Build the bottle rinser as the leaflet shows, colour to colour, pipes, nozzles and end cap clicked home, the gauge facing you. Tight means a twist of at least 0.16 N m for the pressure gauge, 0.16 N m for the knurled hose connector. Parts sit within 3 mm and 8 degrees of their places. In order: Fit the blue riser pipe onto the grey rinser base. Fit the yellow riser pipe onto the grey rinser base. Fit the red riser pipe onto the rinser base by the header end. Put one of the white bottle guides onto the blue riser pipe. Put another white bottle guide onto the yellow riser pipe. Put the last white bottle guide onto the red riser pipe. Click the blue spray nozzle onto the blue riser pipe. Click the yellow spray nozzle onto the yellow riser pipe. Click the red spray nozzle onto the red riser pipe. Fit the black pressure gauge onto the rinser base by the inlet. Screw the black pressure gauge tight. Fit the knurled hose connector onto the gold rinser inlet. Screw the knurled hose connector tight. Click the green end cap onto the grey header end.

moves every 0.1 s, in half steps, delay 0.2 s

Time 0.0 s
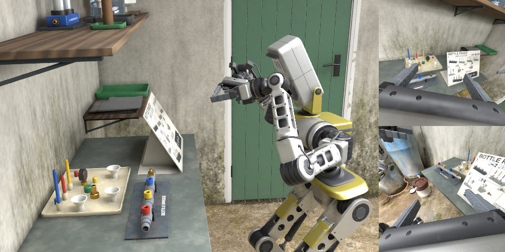C518 R537615690455543422412492546110e596640773 L523589604414528543546505589110e578632539

hold
R500496500 L500498500
R500490500e500490500 L500490500e500490500
R500480500e502478500 L500478500e500478500
R500468500e498470500 L500468500e500468500
R500458500e496462499 L500460500e500460500
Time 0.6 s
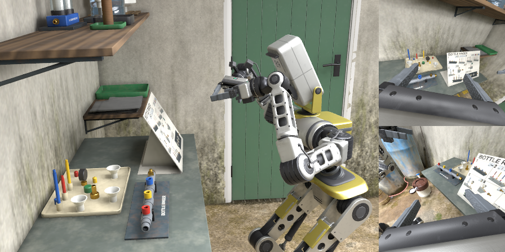C518 R537613690455543422412492546110e596638773 L523586604414528543546505589110e578630539

R500450500e496452499 L500450500e498452502
R500448500e494450501 L502446500e498448502
R500450500e496452501 L500450500e500450500
R500458500e500458500 L500460500e500458500
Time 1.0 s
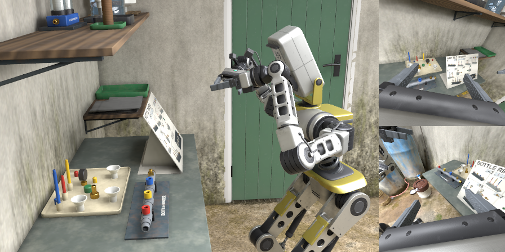C518 R537602690455543422412492546110e595628773 L523576604414528543546505589110e578619539

R500462500e504460501 L500462500e500460498
R500460500e502458500 L500458500e500458500
R500464500e500464500 L500464500e500464500
R500462500e498464500 L500464500e498464502
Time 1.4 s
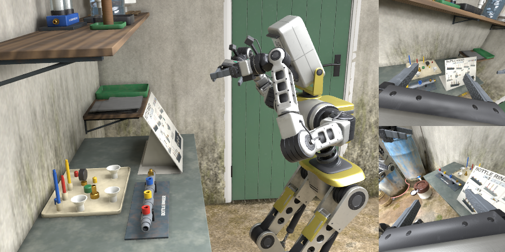C518 R537593690455543422412492546110e595619773 L523567604414528543546505589110e578610539

R500458500e500458500 L500458500e500458500
R500460500e502458500 L500460500e500458500
R500460500e500460500 L500460500e500460500
R500462500e500462500 L500462500e500462500
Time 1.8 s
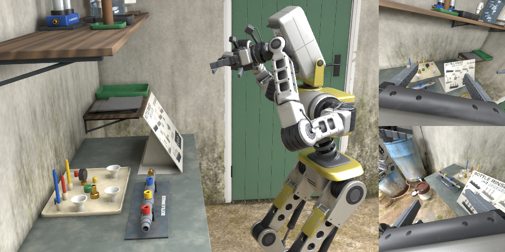C518 R537584690455543422412492546110e595611773 L523558604414528543546505589110e578602539

R500466500e502464500 L500464500e500464500
R500468500e500468500 L500468500e500468500
R500468500e498468500 L500468500e500468500
R500468500e500468500 L500470500e500470500
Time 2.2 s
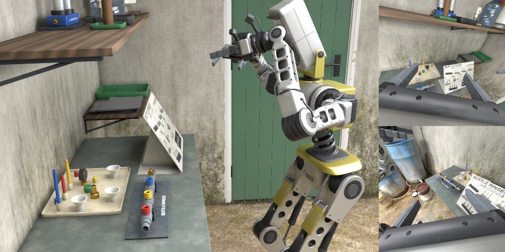C518 R537577690455543422412492546110e595603773 L523550604414528543546505589110e578594539

R500468500e500468500 L500468500e500468500
R500470500e502468500 L500468500e498470500
R500466500e500466500 L500466500e500466500
R500464500e500464500 L500466500e500464498
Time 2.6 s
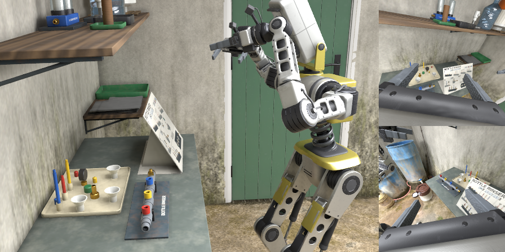C518 R537570690455543422412492546110e595596773 L523543604414528543546505589110e578587539

R500470500e508464500 L500470500e503466497
R500480500e513472499 L500480500e502478498
Re506486499 L500490500e500490498
hold
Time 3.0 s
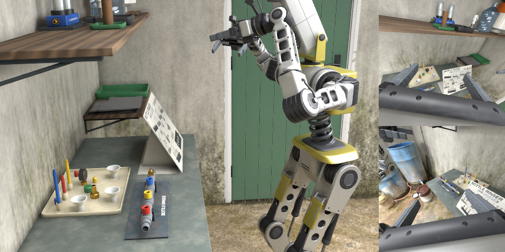C518 R537563690455543422412492546110e596589773 L523537604414528543546505589110e578580539

hold
hold
R500498500
L500500500
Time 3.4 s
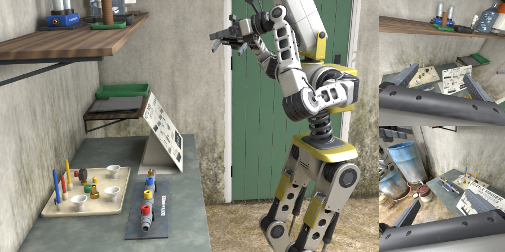C518 R537563690455543422412492546110e596588773 L523537604414528543546505589110e578580539

R498500500
R495504497501500496500
R490508492502500490500
R485514486505500487500e461488499
R477522483506502483500e451492499
R472528477507504479500e442486495
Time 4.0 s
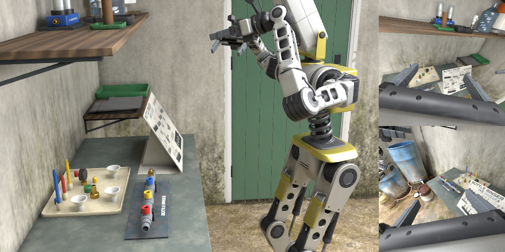C518 R535564688457546422411495546110e592587773 L523537604414528543546505589110e578580539

R467534472510504476500e434478491
R465540465512504472500e423476487
R464546461515508471500
R463552457519510471500
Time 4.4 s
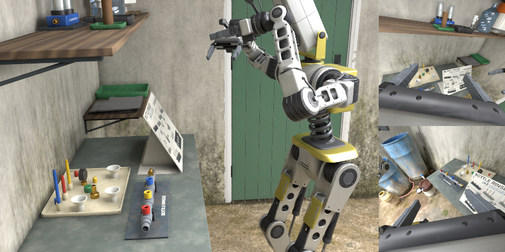C518 R529571683464557426413507548110e578583771 L523537604414528543546505589110e578580539

R464556451521512472500
R467558447522514474500e407476450
R469560446523516479500e415476448
R473560447524516483500
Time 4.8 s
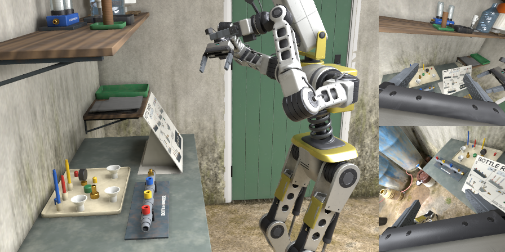C518 R521583673473574438420519557110e557578763 L523537604414528543546505589110e578580539

R477560448524518485500
R481558447525518487500
R485554449524518493500
R488550452521518497500
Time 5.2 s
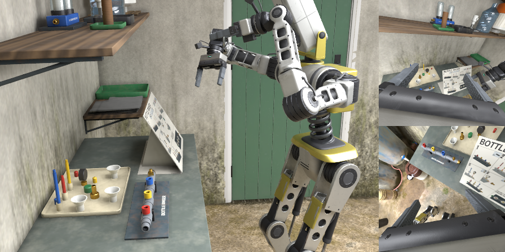C518 R515596661478587456430517570110e540574749 L523537604414528543546505589110e578580539

R493544457516516500500
R496538462514514501500
R497532467512512503500
R498524473509508504500e477504456
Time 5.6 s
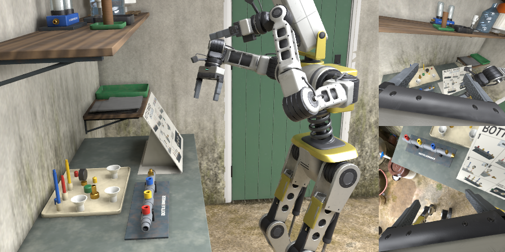C518 R513606651475593473440508580110e530572735 L523537604414528543546505589110e578580539

R500518482507506504500
R500510490
R499504494
R500500498500500500500
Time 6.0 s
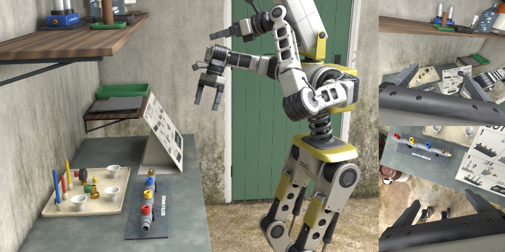C518 R513612646472594481445501584110e526572727 L523537604414528543546505589110e578580539

hold
hold
R500500500 B500500499
B500500493
B500500482
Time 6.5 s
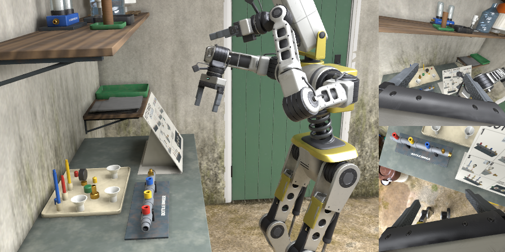C518 R513612645472594481445500584110e526572727 L523537604414528543546505589110e578580539

B500500469
R500500502 L499500504 B501500457
R499500504 B501500447
B501500438
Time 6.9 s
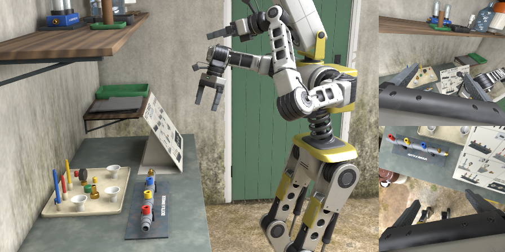C518 R513612653470594483451500587110e533572735 L520537610417528549552505585110e568580543

B500500432
B500500427
B501500424
R500500500500502500500 L500500502 B501500423
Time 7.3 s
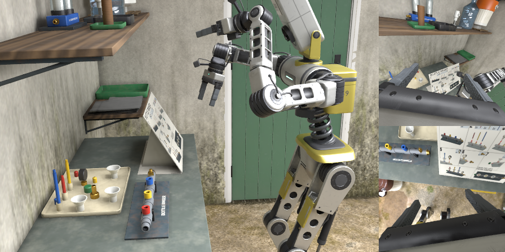C518 R515612675468594489469500595110e552573752 L514537631428528564567505574110e548580556

B501500425
B501500428
B501500434
L499500498 B500500441
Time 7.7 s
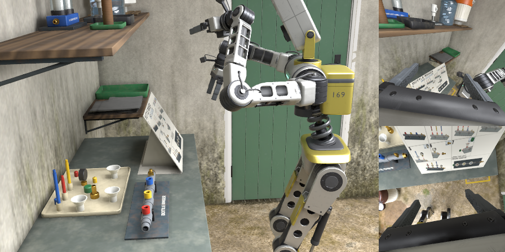C518 R523612699466594497492501600110e577573765 L512537657445528579583505556110e528580576

B500500450
B500500461
R499500498 L499500498 B500500473
L498500496 B500500485
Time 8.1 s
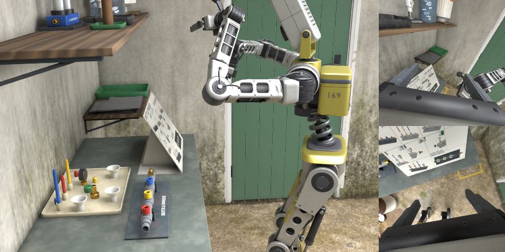C518 R533612715466594503509501600110e595573771 L515537676459528587591505541110e518580591

R499500498502498499500 B501500497
R499500498 B503500507
R499500498500500500500 B506500515
B510500524
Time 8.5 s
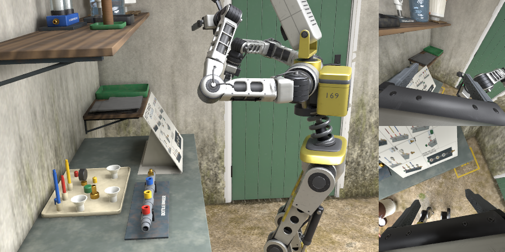C518 R535612718466594504512500599110e597572771 L516537679462528588592505538110e516580593

L497500499 B513500532
R497500499 B516500540
L499500498 B518501547
R499500498 B521501554
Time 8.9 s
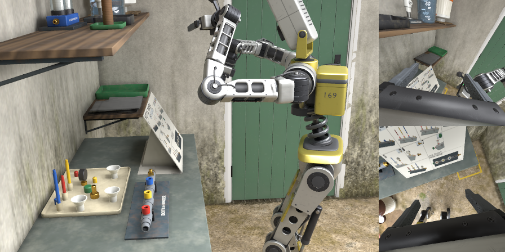C518 R525612712466594501504500600110e580572770 L509537672455528585589505546110e517580586

B524501560
L499500498 B526502566
B528502570
R500500498 B529502574
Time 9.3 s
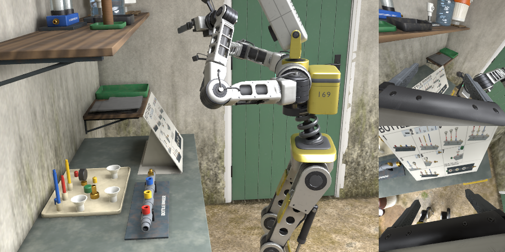C518 R507612697466594495487500599110e550572764 L498537655441528576580505560110e521580570

B530502578
B531503580
R500500498 B532503582
B532502582
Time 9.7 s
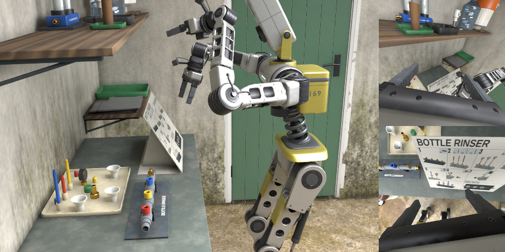C518 R487612673468594488465500594110e513572747 L488537630425528560564505577110e529580552

B532502582
L500500500 B532502581
B531502579
B529502575
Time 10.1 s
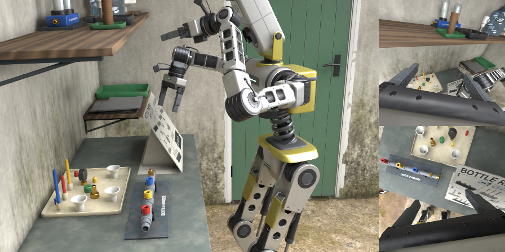C518 R471612642472594480443500582110e478572720 L483537601413528540543505590110e543580536

B528502571
B527502567
B524502562
B522501556
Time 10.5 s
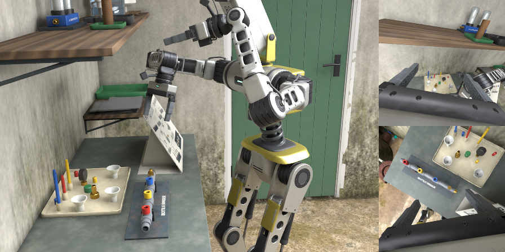C518 R465612612477594475426500567110e454572690 L486537574406528520522505597110e558580524

B519501549
R501500503 B516500542
L499500502 B513500535
B511500527
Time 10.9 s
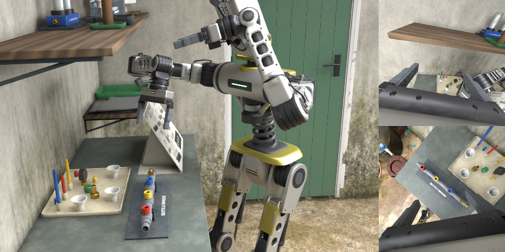C518 R464612589482594471416500554110e442572667 L491537555404528504506505600110e569580519

R499500502 B507500518
R499500502 L499500502 B504500509
hold
hold
